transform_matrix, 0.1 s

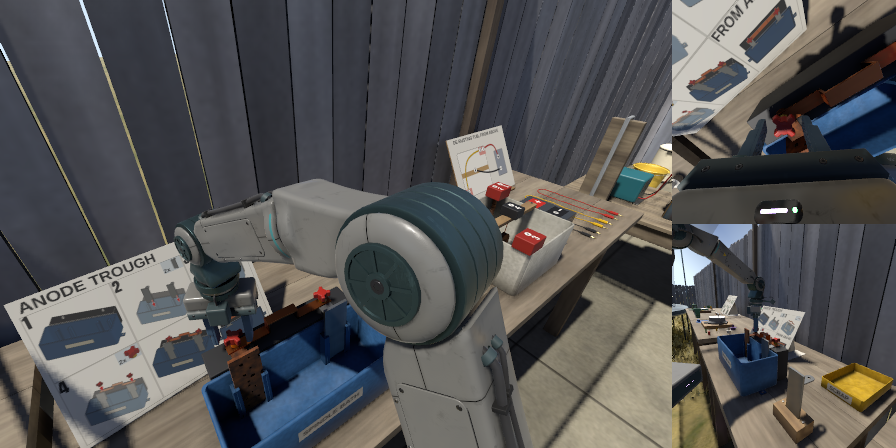R 388 376 164, -1 -1 -100, 19 -98 1, 50. Base. Camera 13 156 657, 84 6 -53, 7 -100 0
matrix: 0.983 0.186 -0.007 0.388 0.186 -0.983 -0.007 0.376 -0.008 0.005 -1.000 0.164; gripper: 0.050
base: 0.000 0.000 0.000

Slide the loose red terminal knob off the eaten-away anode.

matrix: 0.964 -0.267 -0.009 0.389 -0.267 -0.964 -0.004 0.377 -0.007 0.006 -1.000 0.164
